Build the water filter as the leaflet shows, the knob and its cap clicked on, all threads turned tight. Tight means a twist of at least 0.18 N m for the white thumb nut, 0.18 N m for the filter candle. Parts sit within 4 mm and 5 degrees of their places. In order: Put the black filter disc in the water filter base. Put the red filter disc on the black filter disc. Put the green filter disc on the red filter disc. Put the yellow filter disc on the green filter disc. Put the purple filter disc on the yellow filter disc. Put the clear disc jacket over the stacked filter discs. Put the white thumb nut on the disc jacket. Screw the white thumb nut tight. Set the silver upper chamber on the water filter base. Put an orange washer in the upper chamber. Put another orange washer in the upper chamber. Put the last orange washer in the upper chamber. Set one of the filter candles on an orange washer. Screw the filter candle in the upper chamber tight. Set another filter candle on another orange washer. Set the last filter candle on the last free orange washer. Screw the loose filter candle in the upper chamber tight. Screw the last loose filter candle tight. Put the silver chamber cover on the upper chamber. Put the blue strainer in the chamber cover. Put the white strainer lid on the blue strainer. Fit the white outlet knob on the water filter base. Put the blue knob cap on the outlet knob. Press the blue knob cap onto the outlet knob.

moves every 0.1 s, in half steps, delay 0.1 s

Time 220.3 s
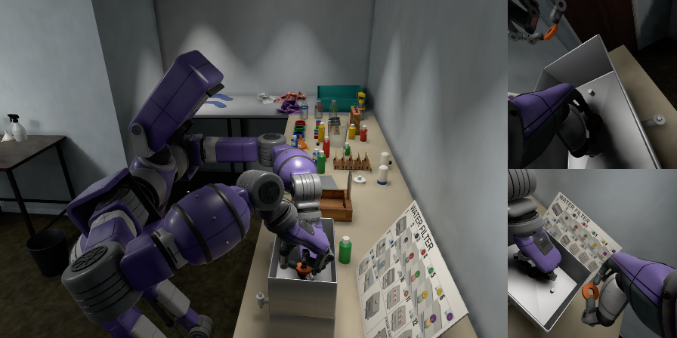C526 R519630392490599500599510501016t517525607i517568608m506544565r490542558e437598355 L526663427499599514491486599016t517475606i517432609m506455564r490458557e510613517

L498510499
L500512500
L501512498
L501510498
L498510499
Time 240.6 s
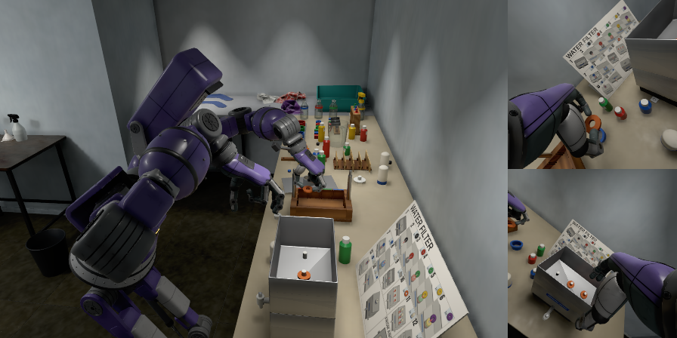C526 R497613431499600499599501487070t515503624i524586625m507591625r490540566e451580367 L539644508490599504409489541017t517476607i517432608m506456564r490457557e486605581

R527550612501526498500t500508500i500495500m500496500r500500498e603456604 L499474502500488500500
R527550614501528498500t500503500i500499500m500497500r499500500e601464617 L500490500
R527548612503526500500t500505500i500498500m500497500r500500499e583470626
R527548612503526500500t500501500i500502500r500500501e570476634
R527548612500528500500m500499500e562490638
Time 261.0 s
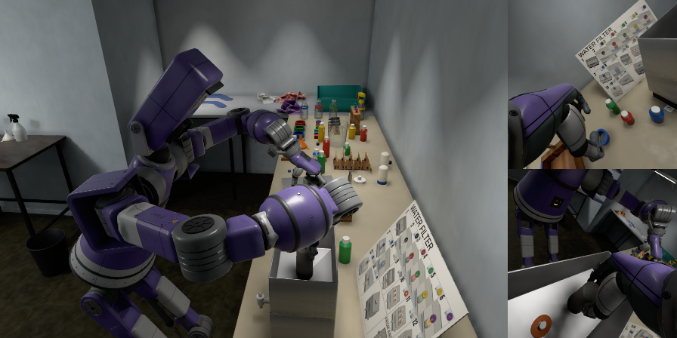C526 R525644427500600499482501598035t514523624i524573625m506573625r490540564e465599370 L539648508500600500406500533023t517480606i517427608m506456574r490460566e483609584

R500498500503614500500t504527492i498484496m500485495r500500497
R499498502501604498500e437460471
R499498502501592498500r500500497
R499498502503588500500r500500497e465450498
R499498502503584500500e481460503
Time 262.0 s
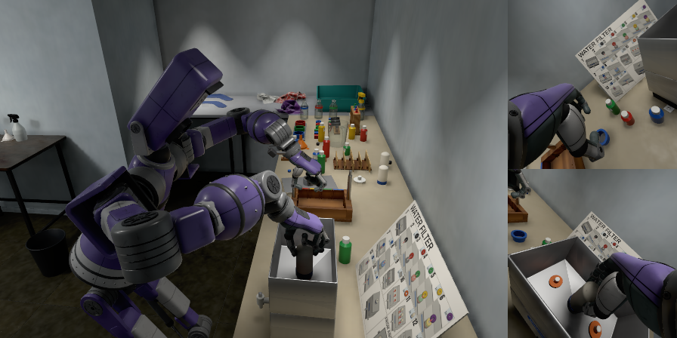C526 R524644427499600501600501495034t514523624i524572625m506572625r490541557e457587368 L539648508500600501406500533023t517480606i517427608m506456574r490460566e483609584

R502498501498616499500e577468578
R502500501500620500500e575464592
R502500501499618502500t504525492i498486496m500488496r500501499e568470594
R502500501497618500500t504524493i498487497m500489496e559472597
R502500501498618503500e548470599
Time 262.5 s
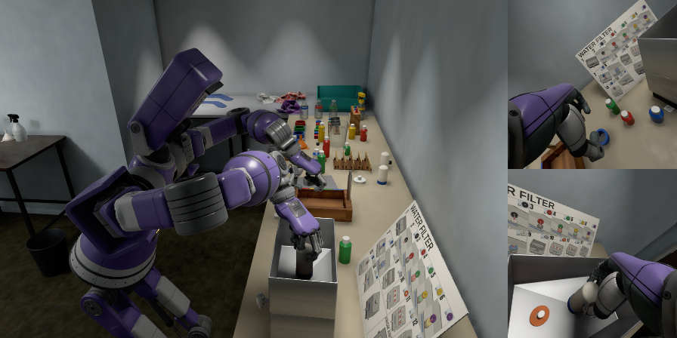C526 R524645427500600501543501410034t514522624i524572625m506572625r490543556e475579390 L539648508500600501406500533023t517480606i517427608m506456574r490460566e483609584

R502500501499618502500e536476588
R500498500499612502500e529488574
R500498500499594502500e522496557
R502498501499582502500
R500498500499568502500e511498537
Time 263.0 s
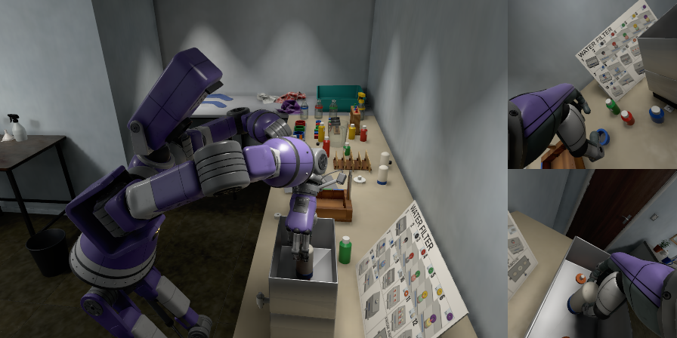C526 R525644427501600500449500414034t514522624i524572625m506572625r490543555e482577407 L539649508500600501406500533023t517480606i517427608m506456574r490460566e483609584

R500498500502538501500
hold
Rm500489497
Rt503518496i498490498m501493498
hold
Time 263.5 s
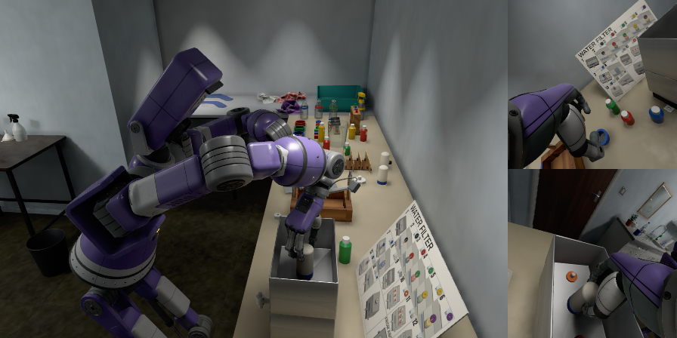C526 R525644427500600500430500429035t515522624i524572626m506572625r490543555e482576410 L539648508500600501406500533023t517480606i517427608m506456574r490460566e483609584

hold
Rt502517496
R500496503
hold
Rt502519495m500491497
hold
Rt502518496i499490498m500492498
Rt501508499i499496499m500496499
Rt500499500i500501500m500501500
R500498500500496500500t500499500
R500498500500490500500t500498500i500501500m500502500
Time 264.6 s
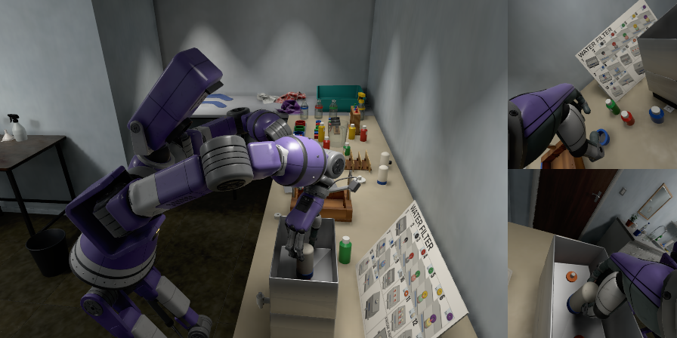C526 R525644427500600500431500428038t515520624i524574626m506574626r490543555e482575410 L539648508500600501406500533023t517480606i517427608m506456574r490460566e483609584

R500498500500460500500t500498500i500502500m500502500e488482499
R498500499500420500500t500496500i500504500m500504500
R497500500498394499500
R497500500500390500500i500502500m500501500r500499503
R498500499499390502500t500499500r500499505e466496430
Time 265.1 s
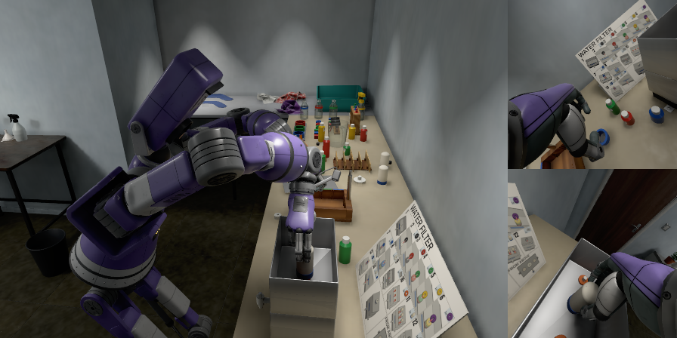C526 R525644427500600500495500400046t515517624i524578626m507578626r490543556e476569404 L539648508500600500406500533023t517480606i517427608m506456574r490460566e483609584

R500500500500388500500i500499500r500499505e465520407
R500500500500388500500r500499505e461540395
R501500498500392500500r500499505
R501500498501392498500r500499505
R498500499501390498500
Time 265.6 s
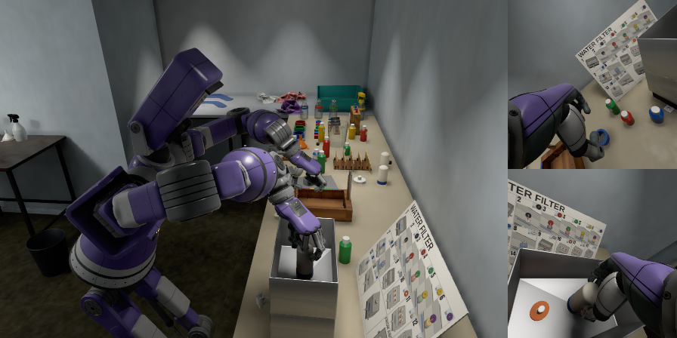C526 R525644427500600500584500445046t515516624i524577626m506577626r490541564e464577378 L539649508500600500406500533023t517480606i517427608m506456574r490460566e483609584

R498500499500392500500e432540423
R500500497500394500500
R501500498500402500500
R502502497502408501500e467534467
R504502498502414501500
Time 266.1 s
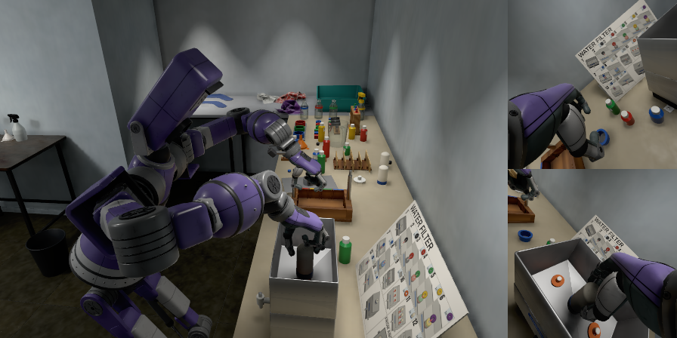C526 R524644427500600499593500536046t515516624i524577626m506577626r490541566e450588363 L539648508500600501406500533023t517480606i517427608m506456574r490460566e483609584

R504500498501416498500e504544488
R503500500501416498500e522564493
R501502498500410500500e537568504 Le500500500
R501502498499400502500
R500502500499392502500
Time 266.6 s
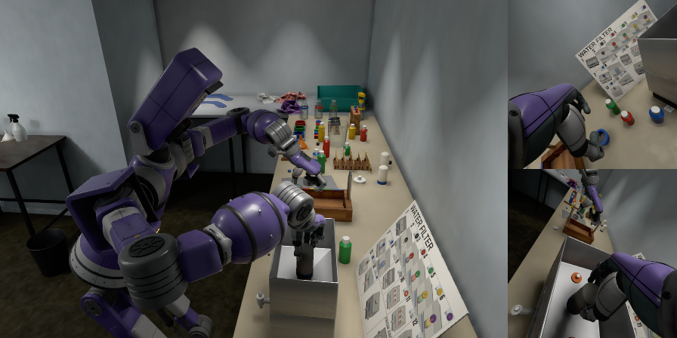C526 R525644427499600500537500593046t515516624i524577626m506577626r490541566e457602363 L539649508500600501406500533023t517480606i517427608m506456574r490460566e483609584

R500500503500386500500
R502500501500388500500
R502500501498388499500e578494577
R502500501498408499500
R500498500497452500500
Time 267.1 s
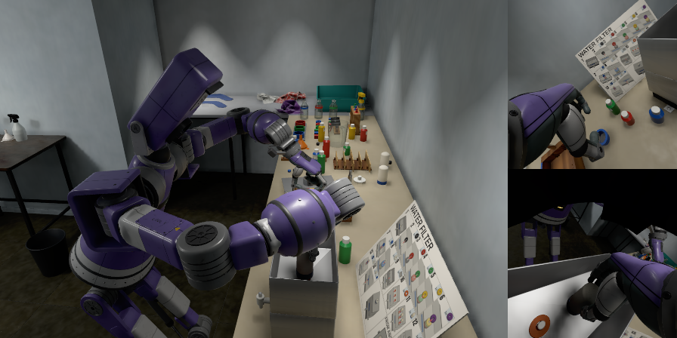C526 R525644427500600502443499582046t515516624i524577626m506577626r490541566e476604380 L539648508500600501406500533023t517480606i517427608m506456574r490460566e483609584

hold
hold
hold
hold
hold
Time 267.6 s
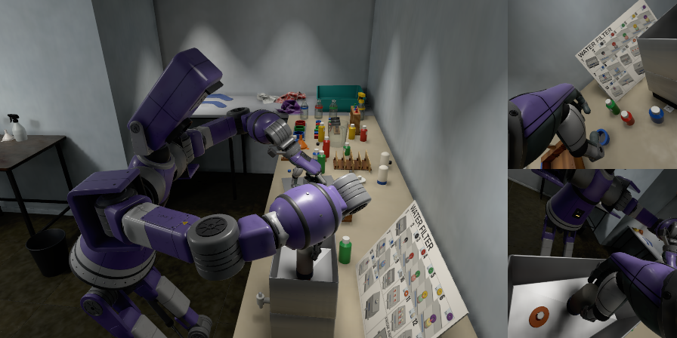C526 R525644427499600500438499578046t515516624i524577626m506577626r490541566e477604382 L539649508500600501406500533023t517480606i517427608m506456574r490460566e483609584

R502502501
R502504501
hold
hold
hold
R500500500500502500500t500505500i500494500m500495500
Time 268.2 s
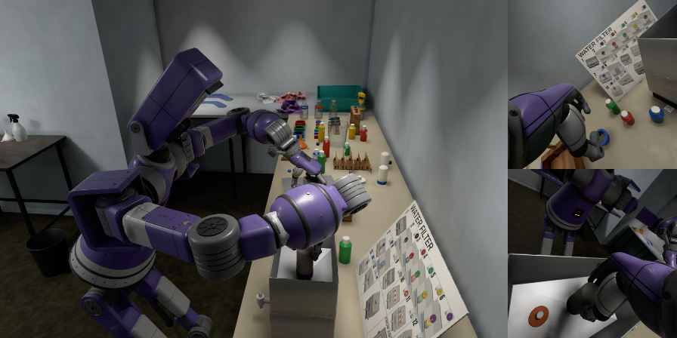C526 R525644427499600500438500578046t515516624i524577626m506577626r490541566e478604382 L539648508500600501406500533023t517480606i517427608m506456574r490460566e483609584

R500500500500504500500
R498500499500512500500t500505500i500494500m500494500
R498500499500526500500t500501500i500498500m500499500e483496479
R500500497500560500500t501511498i499494498m500495498r500500499
R501500498500594500500t503522495i498489497m499491496r500500497e432492433
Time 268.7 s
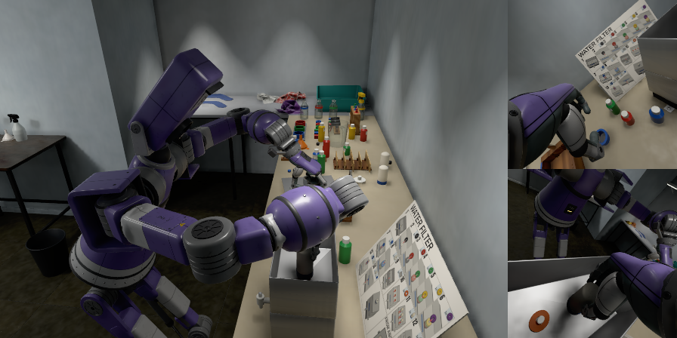C526 R525645427499600500458500591037t514520624i524572626m507572625r490541566e473604377 L539649508500600501406500533023t517480606i517427608m506456574r490460566e483609584

R500498497501614498500t504529492i498485496m499487495
R498498499501614498500r500500497
R500498500501608498500i498483496m500486496r500500497e427476451
R499498502501600498500t504527492e440462470
R499498502501594498500i498484496r500500497
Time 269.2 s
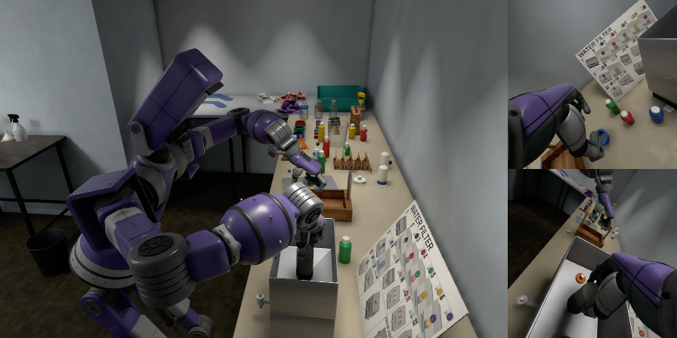C526 R525645427500600499553501585034t514522624i524571625m506571625r490541561e454598362 L539648508500600501406500533023t517480606i517427608m506456574r490460566e483609584

R499498502503592500500i498485496r500501497
R499498502503590500500t504524493i498487496m500489496e486464502
R498498503500588500500t504522494i498488497m500490496r500501497e506470512
R498498503498592499500t504520495m500490497e526492516
R500498503498596499500r500501498
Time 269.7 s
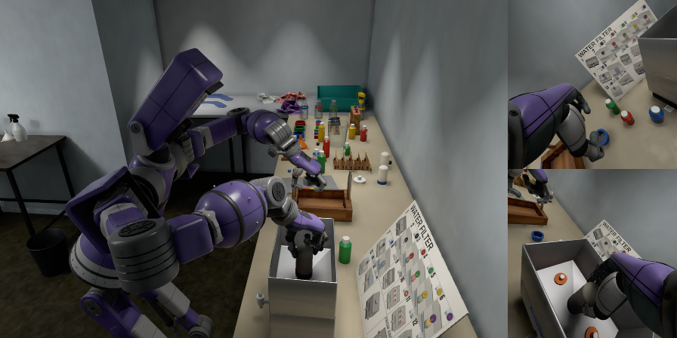C526 R524645427499600500599501517034t514521624i524571625m506571625r490542557e453592363 L539648508500600501406500533023t517480606i517427608m506456574r490460566e483609584

R502498501500608500500t503521495
R503498502498614499500e577466571
R503498502498616499500e575454584
R503498502498618499500
R502498501497618500500e563462595
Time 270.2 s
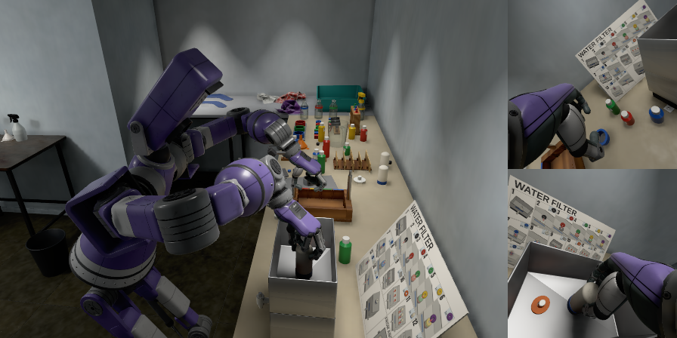C526 R525645427500600501566501425035t514521624i524570625m506571625r490543556e471584381 L539648508500600501406500533023t517480606i517427608m506456574r490460566e483609584

R502498501499616502500e549456600
R502498501497616500500e538456600
R502498501497616500500e532472591
R502498501499614502500e527486577
R502498501500588500500e519496553
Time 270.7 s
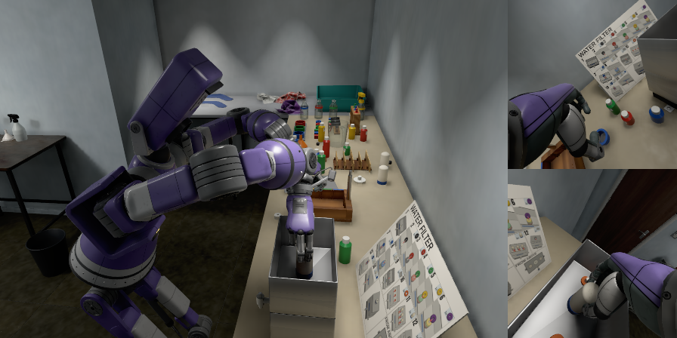C526 R525645427500600500465500406035t514521624i524570625m506571625r490543556e480576404 L539649508500600501406500533023t517480606i517427608m506456574r490460566e483609584

R502496501500544500500t505521495i498489498
R502498501
hold
hold
Rt502511498i499494499m500495499
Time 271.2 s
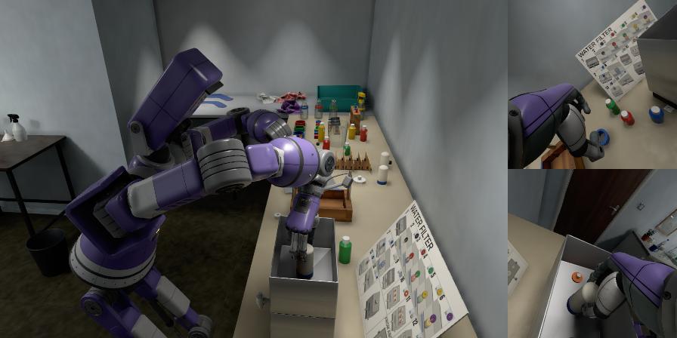C526 R525645427500600500448500415035t515521624i524571626m506571625r490543556e482576407 L539648508500600501406500533023t517480606i517427608m506456574r490460566e483609584

R502498501500498500500t499500500i500499500m500499500
R502498501500494500500t500499500i500501500m500501500
R500498500500484500500t500498500i500501500m500502500
R500498500500446500500t500498500i500502500
R500500500500410500500t500497500i500502500m500502500e472472471
R499500502500392500500t500497500i500505499m500504499r500499504
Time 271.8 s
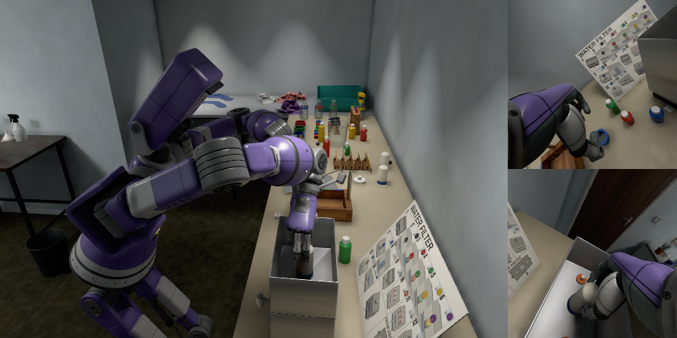C526 R525645427500600500483500401041t515518625i524574626m506574626r490543556e478573404 L539649508500600501406500533023t517480606i517427608m506456574r490460566e483609584

R497500500500390500500t500498500i500503499r500498506e461490434
R498500499500390500500r500498508e460518411
R500500497500388500500e453536396
R501500498501390498500t500501500r500499504
R500498500501390498500
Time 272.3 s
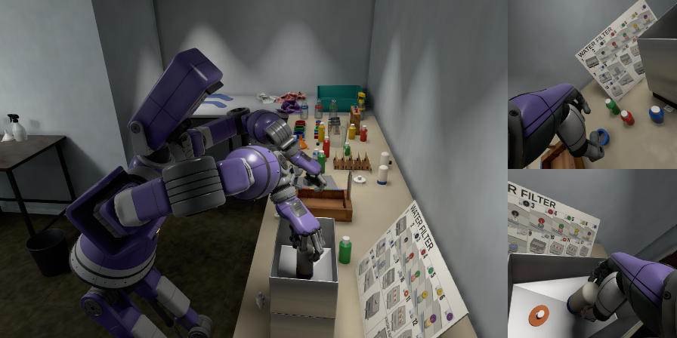C526 R525645427500600500576500435046t515516625i524577625m506577625r490540564e467577381 L539649508500600500406500533023t517480606i517427608m506456574r490460566e483609584

R498500499500388500500m500499500r500500502e431538417
R498502499500390500500
R501502498500398500500
R502500497500406500500e460534463
R502500497502414501500
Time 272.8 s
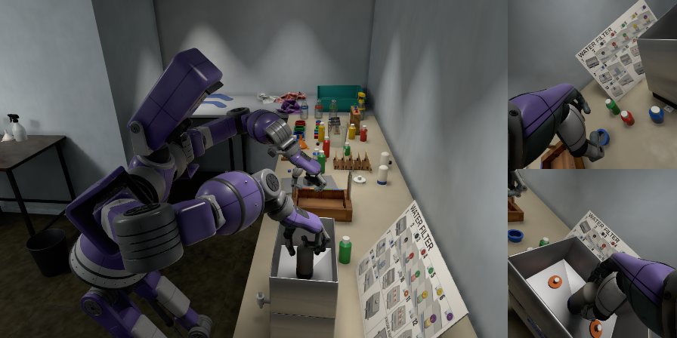C526 R525645427500600499596500526045t515517625i524577625m506577625r490540566e452587364 L539649508500600501406500533023t517480606i517427608m506456574r490460566e483609584

R501500498502414501500
R501502498502414501500
R503502500500412500500
R503500500501408498500
R501500498500404500500
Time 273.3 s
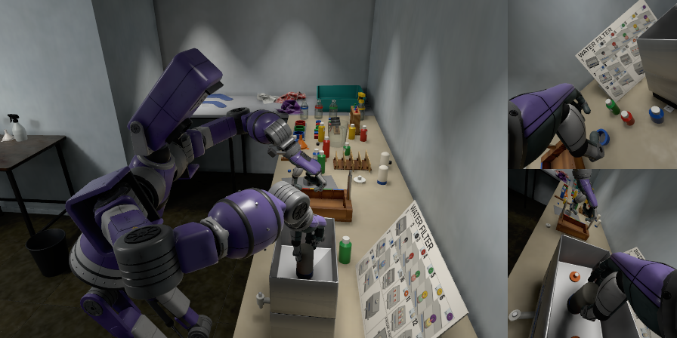C526 R525644427500600500547500588045t515517625i524577625m506577625r490540566e455597363 L539648508500600501406500533023t517480606i517427608m506456574r490460566e483609584

R500502500500394500500e569526541
R500502503500390500500
R500500503498390499500e578508567
R502500501498388499500
R502500501497388500500e570498585
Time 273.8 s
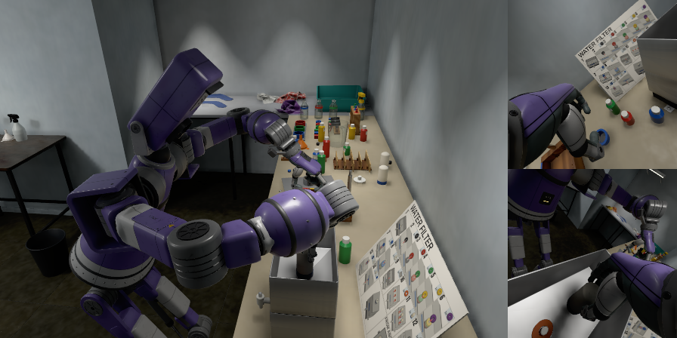C526 R525644427500600501451499587045t515517625i524577625m506577625r490540566e474602378 L539649508500600501406500533023t517480606i517427608m506456574r490460566e483609584

R500502500497412500500
R500500500497456500500
hold
hold
hold
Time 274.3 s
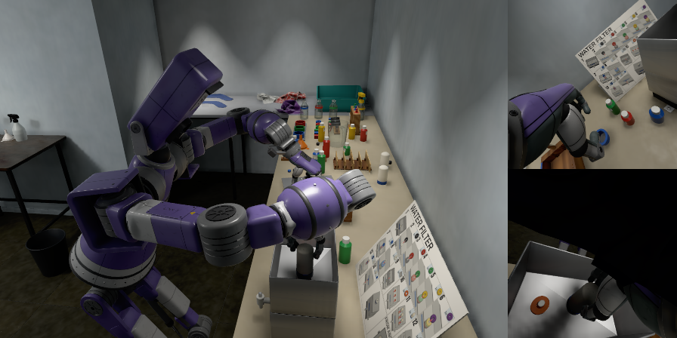C526 R525645427499600501420499561045t515517625i524577625m506577625r490540566e481601387 L539648508500600501406500533023t517480606i517427608m506456574r490460566e483609584

hold
R500500500498502499500t500503500i500498500m500498500
R500500500500506500500t500505500i500496500m500496500
R500500500500514500500t500505500i500496500m500496500
R500500500500526500500t500505500i500496500m500496500
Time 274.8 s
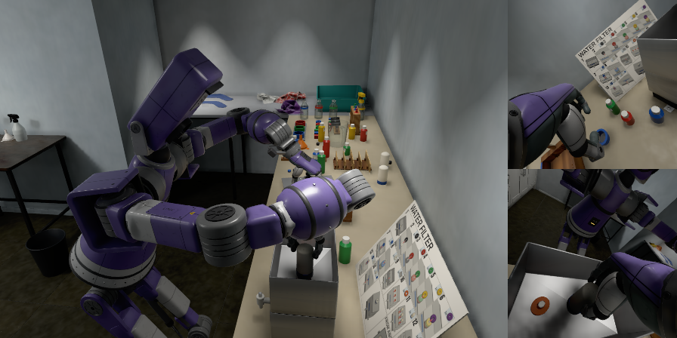C526 R525645427500600500424500565039t515520625i524574625m506574625r490540566e480601386 L539649508500600501406500533023t517480606i517427608m506456574r490460566e483609584

R500500500500558500500t500499499i500496500m500501500e468500455
R500500497500594500500t501506499i500498500m500498500
R498500496500612500500t502517496i499494499m500493498r500500497e421490418
R498498499501612498500t503527493i498489497m499488496
R500500500501612498500t504528492i498486497m499486495r500500497
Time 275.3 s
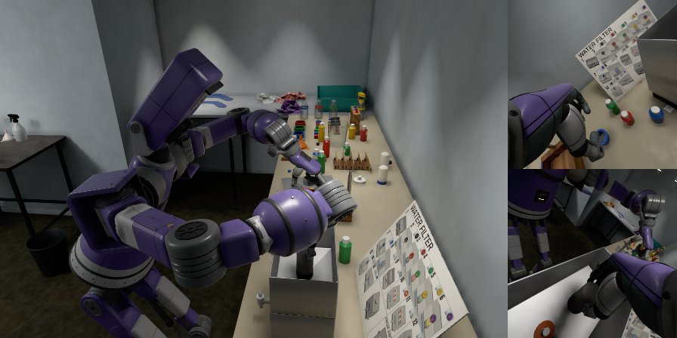C526 R525645427500600499495501600035t514523624i524573625m506573625r490540564e465600370 L539648508500600500406500533023t517480606i517427608m506456574r490460566e482608584

R500498500503610500500i498485497m499485496r500500497e424478452 Le500500500
R500498500504602498500m500486496r500500497e434458469
R500498500501592498500
R500498500500588500500r500500497
R500498500503586500500
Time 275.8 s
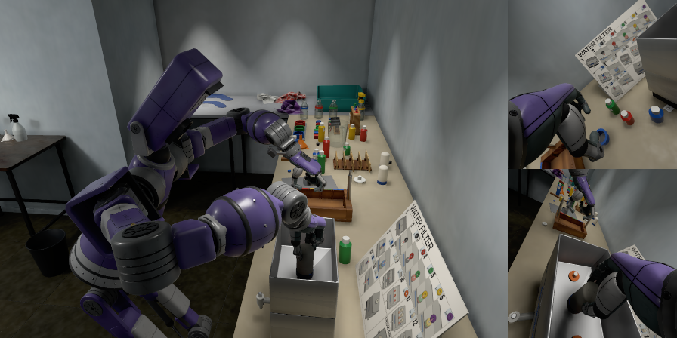C526 R525645427500600499576501565034t515523624i524572626m506572625r490540560e451591363 L539648508500600500406500533023t517480606i517427608m506456574r490460566e483609584

R499500502503584500500t502525493i498487497m500487496r500501497e501484506
R499500502500590500500m500488496e524502512
R502500501500598500500t502524493i498488497r500501498
R502500501500604500500t503523494r500501499
R502500501500610500500
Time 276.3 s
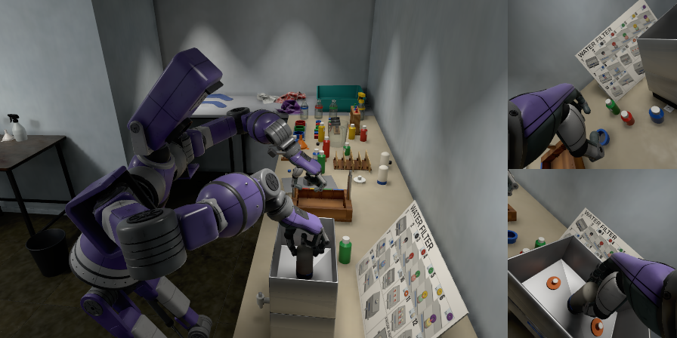C526 R524645427500600500599500486034t514523624i524572626m506572625r490542557e458587368 L539648508500600501406500533023t517480606i517427608m506456574r490460566e483609584

R503500500500614500500r500501499e574468576
R502500501500614500500e572464589
R502500501499614502500e566472590
R500500500499616502500e560484588
R500500500499614502500e545480585
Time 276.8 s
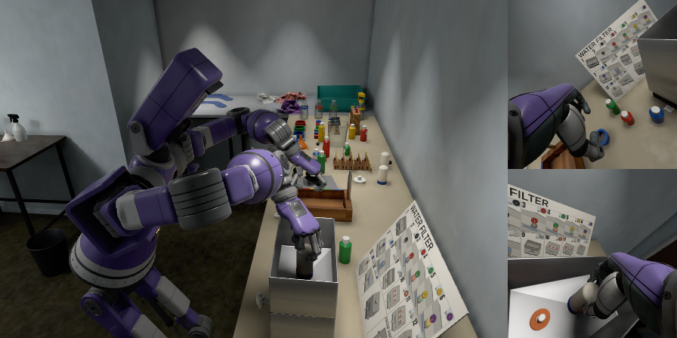C526 R525645427501600501536500407034t514522624i524572625m506572625r490543556e475580390 L539648508500600501406500533023t517480606i517427608m506456574r490460566e483609584

R500500500499612502500e535476586
R500500500499614502500e529482581
R500500500499612502500e523492568
R500498500500588500500t502525493
R500498500500540500500
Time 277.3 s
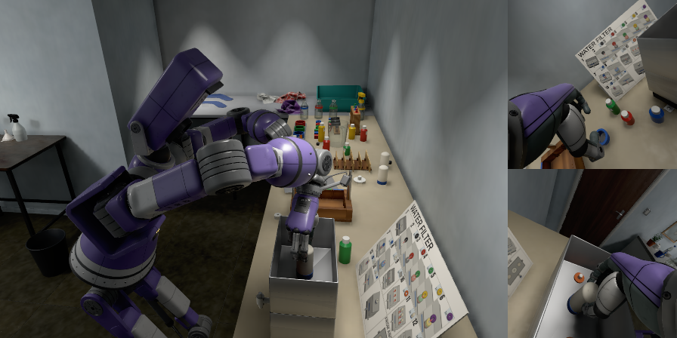C526 R525645427500600500443500418034t514522624i524572625m506572625r490543556e482576407 L539648508500600501406500533023t517480606i517427608m506456574r490460566e483609584

R500498500500510500500
hold
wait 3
R497498500
R497496500
hold
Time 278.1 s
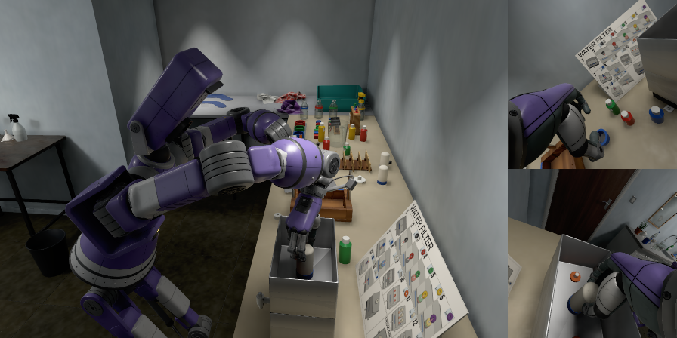C526 R525645427500600500439500421034t514522624i524572625m506572625r490543556e482577408 L539649508500600501406500533023t517480606i517427608m506456574r490460566e483609584

hold
Rt501512498i499494499m500494499
R500498500500498500500t499500500i500499500m500499500
R500498500500494500500t500499500i500501500m500501500
R500498500500482500500t500499500i500502500m500502500
R500498500500446500500t500499500i500502500m500502500e484478491
R500500500500410500500t500498500i500503500m500503500
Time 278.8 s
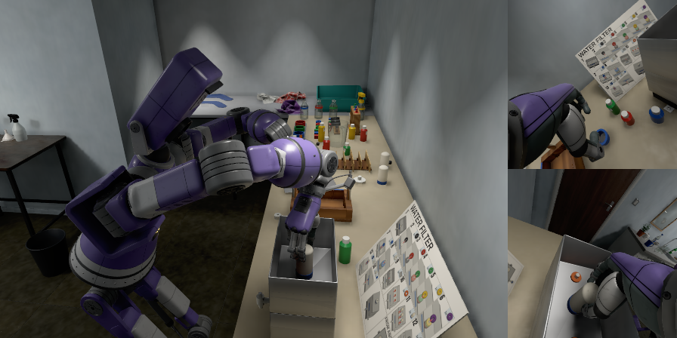C526 R525645427500600500449500414039t514520625i524574626m506574626r490543556e481575406 L539649508500600501406500533023t517480606i517427608m506456574r490460566e483609584

R497500500500394500500t500496500i500503500m500504500
R497500500500388500500i500502500m500502500r500500501
R498500499500390500500r500498505e459500425
R500500500500388500500r500497506e457528404
R500500500500388500500t501500500r500498507
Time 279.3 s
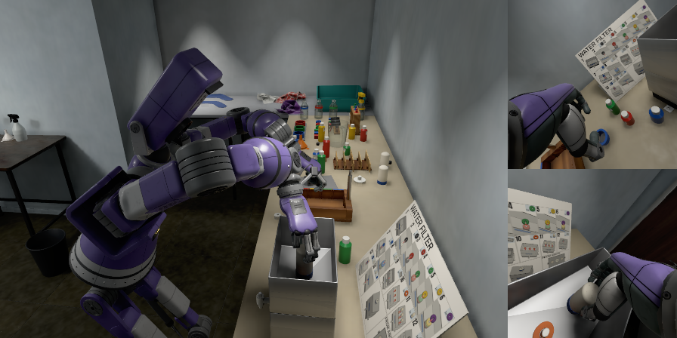C526 R525644427500600500544500410046t514516625i524577626m506577626r490541558e471573389 L539648508500600500406500533023t517480606i517427608m506456574r490460566e482609584

R500500497500388500500r500500505
R498498499501390498500r500500504
R500500500501388498500e428542418
R501502498500398500500
R501500498500406500500
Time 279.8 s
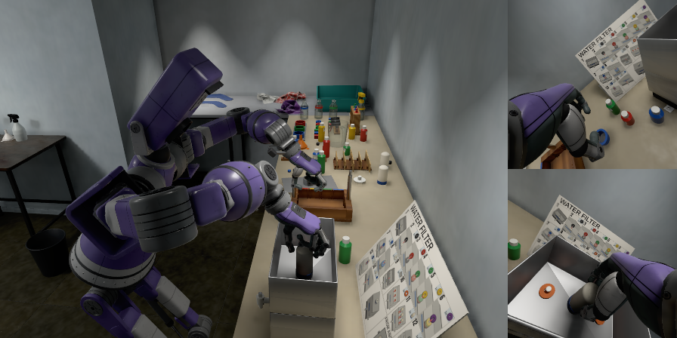C526 R524644427500600500600500493046t515516625i524577626m506577626r490540565e454584367 L539648508500600500406500533023t517480606i517427608m506456574r490460566e483609584

R502500497502410501500
R502500497502412501500e484528481
R502502497502416501500e501536488
R503500500500414500500e522562493
R503502500500410500500e536574501
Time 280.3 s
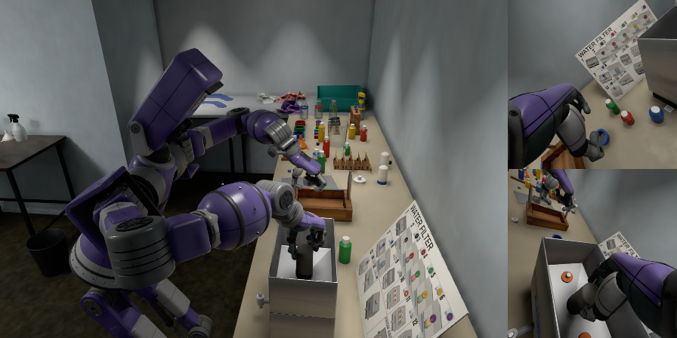C526 R524644427499600500573501568046t515516625i524577626m506577626r490540566e452595362 L539648508500600501406500533023t517480606i517427608m506456574r490460566e483609584

R501504498500404500500 Le500500500
R500502500500392500500e565538536
R502496501501388498500
R500506500499388502500e577516564
R502498501500412500500
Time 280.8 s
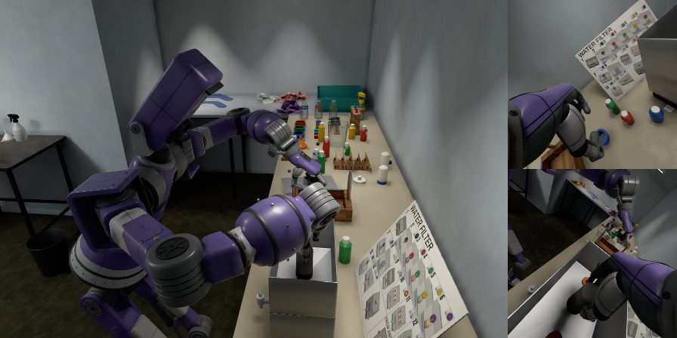C526 R525645427500600501487499599046t515516625i524577626m506577626r490540566e469605372 L539649508500600501406500533023t517480606i517427608m506456574r490460566e483609584

R500500503500456500500
hold
hold
R500500500497500500500
hold
